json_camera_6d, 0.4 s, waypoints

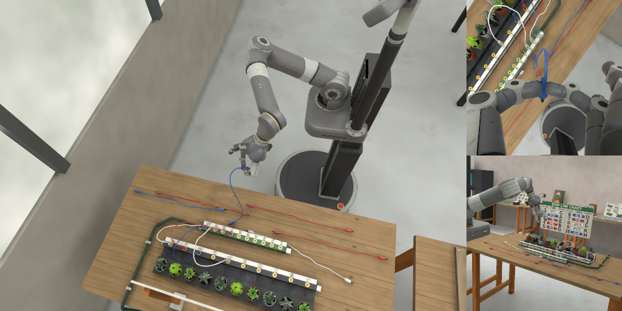R 45 54 1279, -35 63 69, -27 -77 57, 5, tips 0 -16 158, 30 95 176, 0 12 160, -30 95 176. Base. Camera 1547, -9 -50 -86
{"arm": {"position": [0.045, 0.054, 1.279], "rotation": [-0.898, -0.008, -0.441, -0.273, -0.774, 0.572], "gripper": 0.005, "thumb": [0.000, -0.016, 0.158], "index": [0.030, 0.095, 0.176], "middle": [0.000, 0.012, 0.160], "ring": [-0.030, 0.095, 0.176]}, "base": [0.000, 0.000, 0.000]}

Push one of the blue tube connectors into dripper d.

{"arm": {"position": [0.001, -0.020, 1.304], "rotation": [-0.851, 0.023, -0.525, -0.335, -0.793, 0.509], "gripper": 0.000, "thumb": [0.000, 0.000, 0.147], "index": [0.030, 0.095, 0.176], "middle": [0.000, -0.014, 0.141], "ring": [-0.030, 0.095, 0.176]}, "base": [0.000, 0.000, 0.000]}
